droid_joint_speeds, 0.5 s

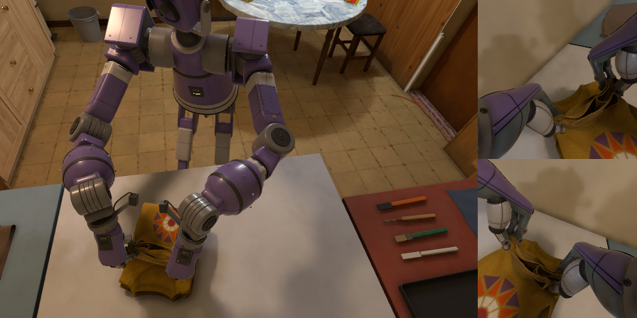R joints 89 14 -45 67 46 -85 30, 633 -55 921, -29 14 -95, 95 15 -27, 1, tips 15 34 125, 21 50 125, 3 50 125, -13 47 122. L joints 101 22 -68 64 66 -74 34, 643 73 924, -29 -14 -95, -95 14 27, 2, tips 15 -34 126, 21 -51 126, 3 -51 125, -13 -47 122. Torso joints 421. Base. Camera 880 218 1695, -62 -3 -79, -11 99 5

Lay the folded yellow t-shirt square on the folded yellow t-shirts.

[0.05, -0.09, -0.01, -0.27, 0.02, 0.06, -0.11, 1.00, 0.000, 0.000, 0.000, 0.000, 0.000, 0.000, 0.000, 0.000, 0.000, 0.000, 0.000, 0.000, 0.00, -0.11, 0.01, -0.27, 0.04, 0.03, -0.14, 1.00, 0.000, 0.000, 0.000, 0.000, 0.000, 0.000, 0.000, 0.000, 0.000, 0.000, 0.000, 0.000, 0.000, 0.000, 0.000, 0.000]
